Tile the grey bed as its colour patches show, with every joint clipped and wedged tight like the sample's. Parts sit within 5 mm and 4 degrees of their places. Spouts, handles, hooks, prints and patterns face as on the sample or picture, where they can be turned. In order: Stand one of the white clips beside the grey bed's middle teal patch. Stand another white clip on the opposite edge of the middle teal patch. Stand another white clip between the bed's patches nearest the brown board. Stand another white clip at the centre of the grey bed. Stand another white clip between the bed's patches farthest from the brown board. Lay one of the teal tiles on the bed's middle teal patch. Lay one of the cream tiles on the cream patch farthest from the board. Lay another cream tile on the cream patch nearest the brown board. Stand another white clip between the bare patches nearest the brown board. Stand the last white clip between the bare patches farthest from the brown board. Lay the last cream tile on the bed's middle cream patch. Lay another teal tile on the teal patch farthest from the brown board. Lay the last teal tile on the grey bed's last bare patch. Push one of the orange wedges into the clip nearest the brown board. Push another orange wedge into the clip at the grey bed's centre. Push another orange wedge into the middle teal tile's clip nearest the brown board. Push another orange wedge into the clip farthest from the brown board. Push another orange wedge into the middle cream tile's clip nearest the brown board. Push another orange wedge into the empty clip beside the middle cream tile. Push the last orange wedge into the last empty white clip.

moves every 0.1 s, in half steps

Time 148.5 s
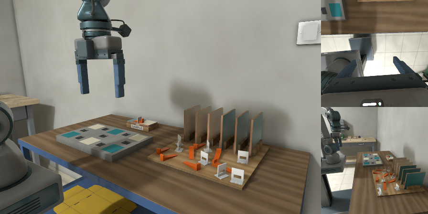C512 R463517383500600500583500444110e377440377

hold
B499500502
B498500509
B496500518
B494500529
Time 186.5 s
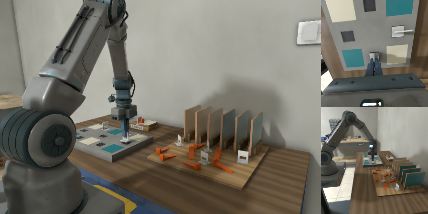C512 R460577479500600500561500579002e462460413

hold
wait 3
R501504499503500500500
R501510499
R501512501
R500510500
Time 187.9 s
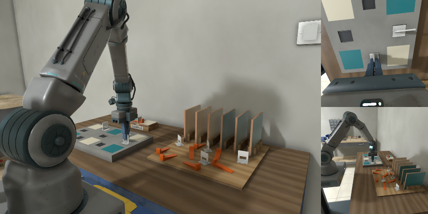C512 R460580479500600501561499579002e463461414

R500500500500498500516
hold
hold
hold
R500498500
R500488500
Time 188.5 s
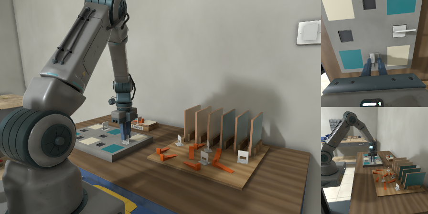C512 R460580479500600501560499580018e463461414

R501474499
R507452496500502500500
R519438490500504500506
R546446475500506500500
R574468461500510500500
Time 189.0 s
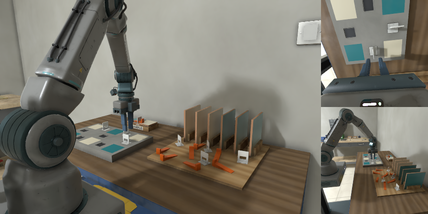C512 R465568476500600501562499578024e462455406

R591490450500512500500
R597502447500512500500
R598508446499512501500
R600510448499512501500
R598510449499512499500
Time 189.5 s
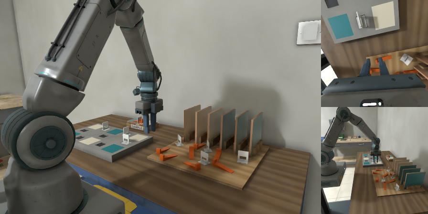C512 R490568463499600501571500571024e470454397

R597510447499514499500
R598510446500514500500
R600510448500512500500
R598510449500512500500
R595508449499512499500
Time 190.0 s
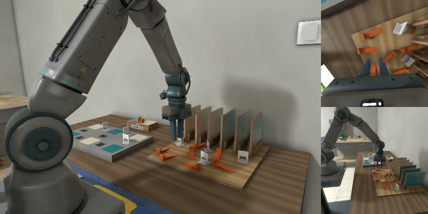C512 R516571449499600501579500562024e480456391

R591510450499512499500
R583512456500512500500
R566516464500510500500
R548518472
R530518485500504497500
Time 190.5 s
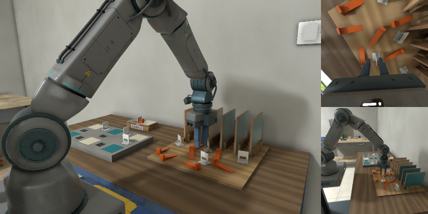C512 R536575438499600501584500555024e489461388

R514516492
R504508499500500500500
hold
R500500500
hold
hold
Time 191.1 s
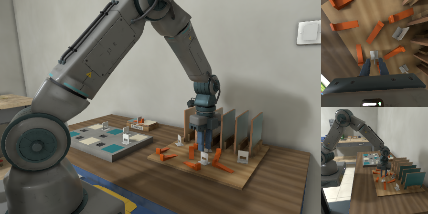C512 R538577437500600501584500554024e491462388

hold
R500508500
R499518499500502500500
R499528499
R499532499
R499528501
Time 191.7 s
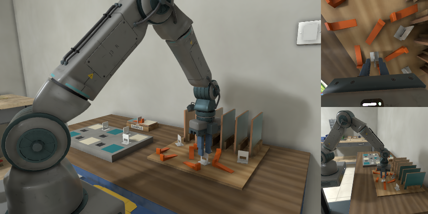C512 R538582437500600501585500553024e493464390

R500518500
R500508500
hold
hold
R500500500500500500476
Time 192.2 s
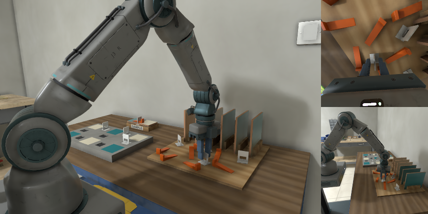C512 R538584437500600501585500553024e494465390

hold
hold
hold
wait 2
R500488500
R500474500
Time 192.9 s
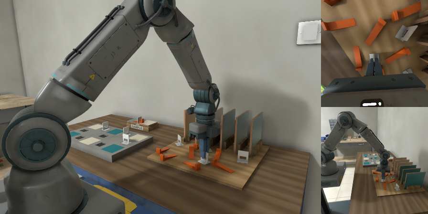C512 R538583437500600501585500553002e494465390

R494452503
R486436508500498500500
R460440525500496500500
R433456540500494500500
R414476553499492501500
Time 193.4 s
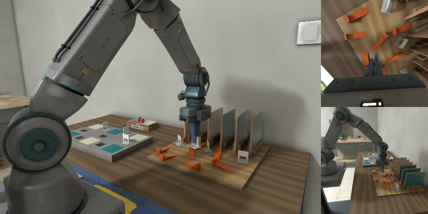C512 R527570443500600501583499556002e485458388

R409486555499490501500
R407494557500490500500
R406494555500492500500
R405494557501492501500
R406494558501492501500
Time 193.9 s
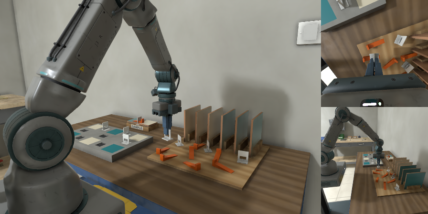C512 R502568458500600500578500563002e475455395

R407496557500492500500
R407496557500490500500
R405496557500490500500
R405494557500492500500
R407494557500492500500
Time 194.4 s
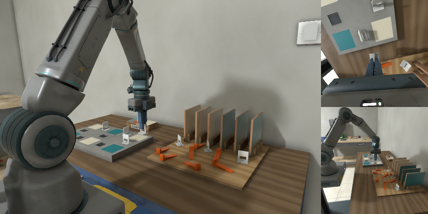C512 R477566474500600500573500569002e466455403

R407494557501490501500
R407496557501490501500
R406496558500492500500
R406494558500492500500
R406494555500492500500
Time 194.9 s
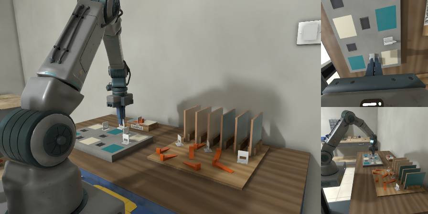C512 R453565489500600500567500574002e458459414

R407498554501492501500
R410504554501492501500
R422518549501492499500
R434532539501492499500
R454542528
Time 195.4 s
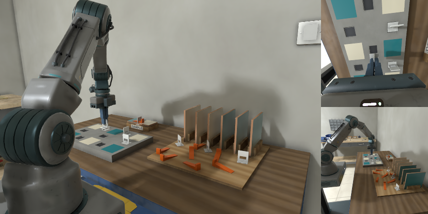C512 R432570501500600501561500579002e450467425

R476544515
R491536506
R497524500
R500510500
hold
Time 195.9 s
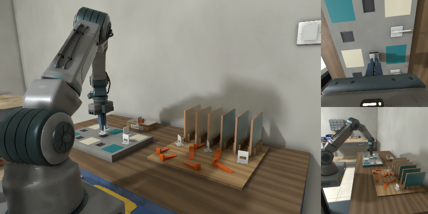C512 R430576503500600501561499579002e448471430

hold
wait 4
R500506500499498501500
R499512499
R500514497
R500512497
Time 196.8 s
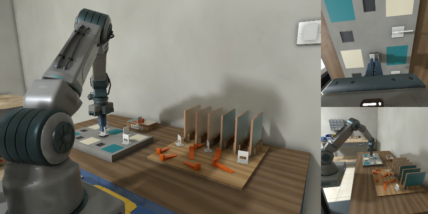C512 R429578502499600500561500580002e449472431

R500510500
R501508501
R500504500
hold
hold
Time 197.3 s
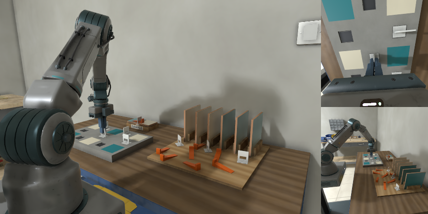C512 R429580502499600500561500579002e449473431

hold
R500500500499500499516
hold
R500500500
hold
R500494500
